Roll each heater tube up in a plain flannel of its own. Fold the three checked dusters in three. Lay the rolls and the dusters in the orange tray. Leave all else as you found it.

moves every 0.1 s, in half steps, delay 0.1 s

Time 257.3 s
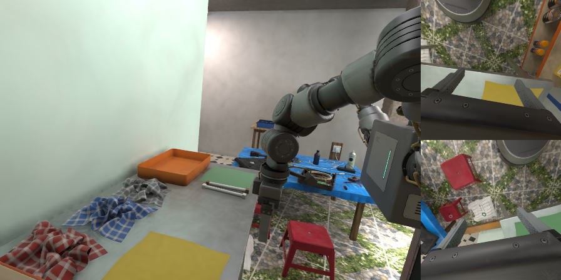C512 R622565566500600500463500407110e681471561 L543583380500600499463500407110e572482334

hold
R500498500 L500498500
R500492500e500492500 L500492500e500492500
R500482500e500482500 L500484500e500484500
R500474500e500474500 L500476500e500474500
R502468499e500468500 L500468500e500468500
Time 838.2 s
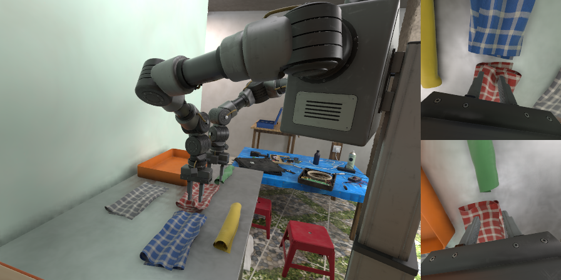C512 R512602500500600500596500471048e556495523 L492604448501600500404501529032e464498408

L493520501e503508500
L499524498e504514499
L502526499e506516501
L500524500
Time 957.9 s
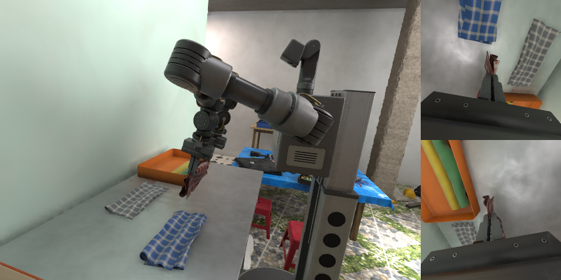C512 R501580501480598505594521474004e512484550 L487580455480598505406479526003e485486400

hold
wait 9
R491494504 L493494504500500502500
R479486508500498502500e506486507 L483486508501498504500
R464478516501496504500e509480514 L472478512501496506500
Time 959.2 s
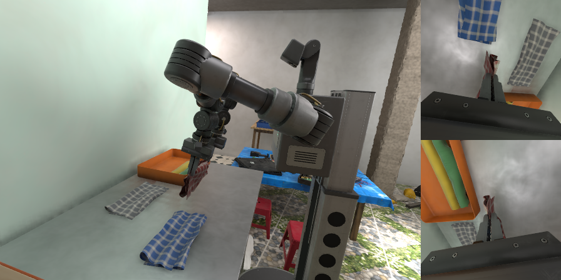C512 R501580501480598505594521474004e512483551 L486580455480598505406479526003e485486400

R451472521501494506500 L463472516501494506500
R442470525502492508500 L456468522502492508500e508476509
R432468529502492510500 L448468523502492508500e507478513
R432474529502492508500 L448474523502494508500e503486514
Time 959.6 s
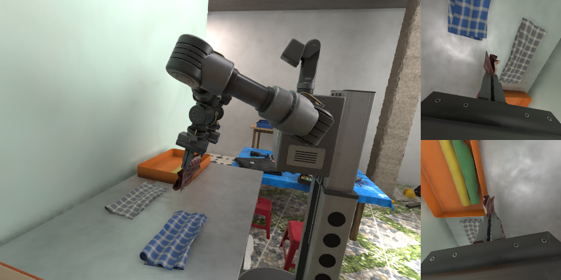C512 R489574506475597505594525479004e515479557 L477574459475597505406474521003e486481402

R436480526502494508500 L450482523502494508500
R438490525502494508500 L450488525502494508500
R439494531501494506500 L451494529501494506500
R437496540501494506500 L449496538501494506500
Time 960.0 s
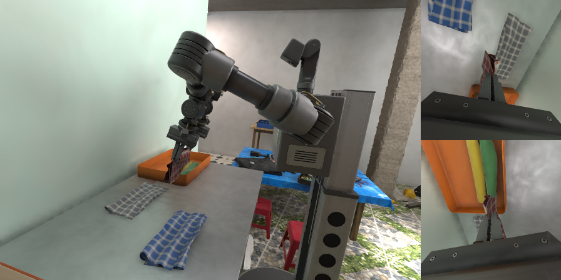C512 R475570512470595505594530483004e515479561 L467570464470595505406470517003e486481406

R436498544501494506500 L446498544501494506500
R435498549501494506500e505506522 L445496549501494506500
R433496551501494504500 L445496550501494506500
R436496553501494506500 L447498550501494506500e500506557
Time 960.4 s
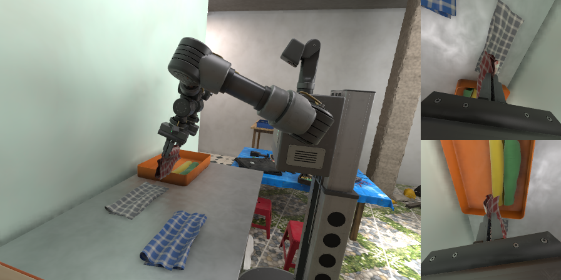C512 R463570520468594504594533487004e516481565 L456570472467594504406467513003e485483413

R438498554501494506500 L450498552501494506500e500506559
R444498553 L452498551e502508557
R449498550499496504500 L457498548501496504500
R456498542501496504500 L464498540501496504500
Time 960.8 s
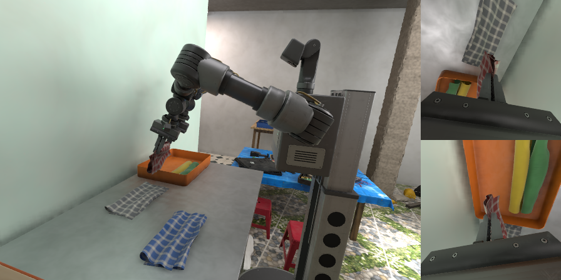C512 R449569533465593503593536491004e516484570 L444569484464593503407464509003e485485429

R462498535501496504500 L471498535501496504500
R474498524 L479498525
R484498514 L487498515
R493500506 L493498508
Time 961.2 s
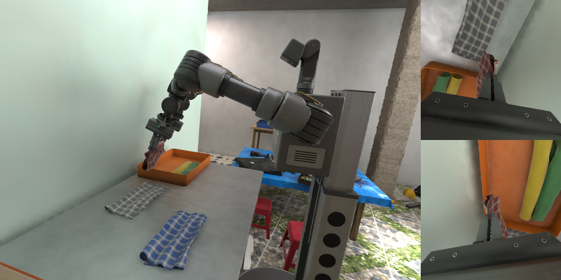C512 R441569540463593502593537493004e516486571 L438569491463593502407463507003e486487436

R498500500
L500500500
hold
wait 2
B500500498
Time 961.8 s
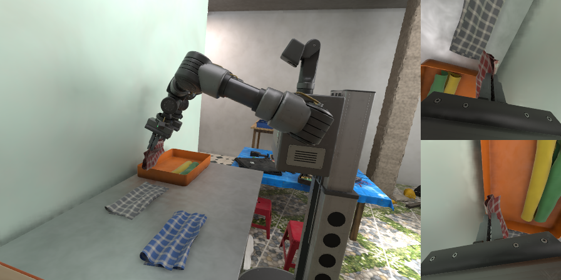C512 R441569540463593503592537493004e515486571 L438569491463593502407463507003e486487436

B500500487
B500500468
R501500506 B500500451
R502500510 L502498510 B500500442
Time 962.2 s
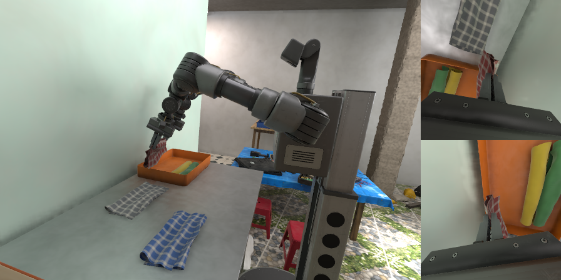C512 R447569553463593506592537486004e524486578 L439569504463593506408463514003e483487446

R504500507 B500500443
B500500452
L500500494 B500500469
R497498493 B500500487
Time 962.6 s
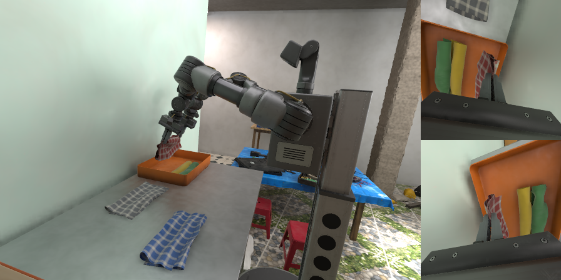C512 R459569574464593510589537473004e537486588 L446569528464593510411463527003e481487461

R495498494 L497500493
hold
hold
R503500501
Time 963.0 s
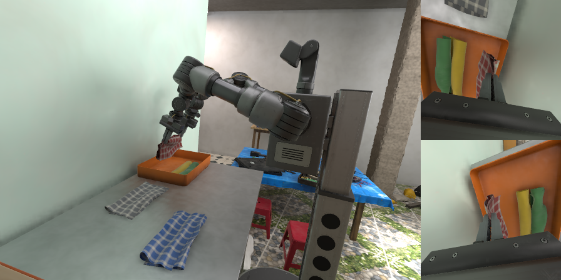C512 R460569575464593511589537473004e539486588 L446569528464593511411463527003e480487464

hold
hold
L499500498
hold
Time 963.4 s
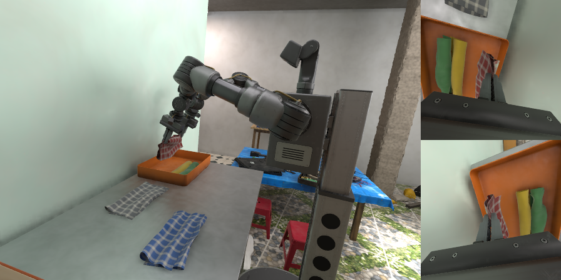C512 R460569575464593511589537473004e539486589 L446569528464593511411463527003e480487464

hold
hold
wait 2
R496502502 L496502502
R492504502501500502500 L490504502501500502500
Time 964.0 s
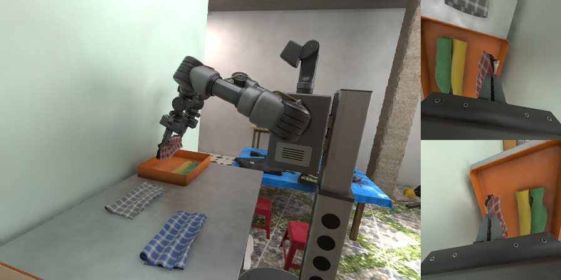C512 R460569575464593511589537473004e539486588 L445569528464593511411463527003e480487464

R485508505502500504500 L485508505502500504500
R478512506 L478512506502500504500
R473516508502500504500 L473516508500500504500
R469518510503500505500 L469518510501500506500
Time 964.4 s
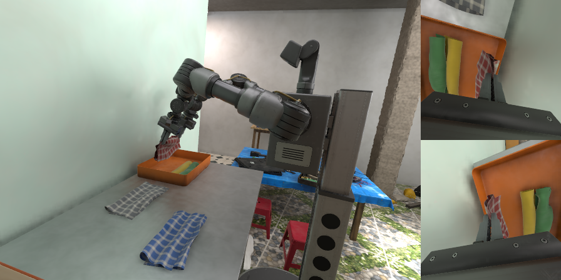C512 R456571576463592511588539473004e538488587 L442571529463592511412461527003e480489464

R469520510501500506500 L469520510503500505500
R469520510501500506500 L469520510503500505500
R471520509503500505500 L471520509503500505500
R475518507503500505500 L476520509503500505500
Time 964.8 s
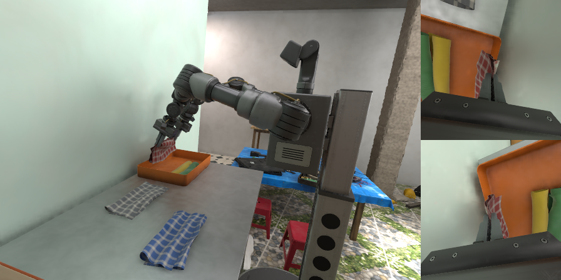C512 R449576578459590512587543474004e534494584 L435576532459590513414457526003e480495468

R478518506 L478520506
R481518507500500504500 L478516506502500504500
R479518507 L478518506500500504500
R479520507502500504500 L481520507500500504500
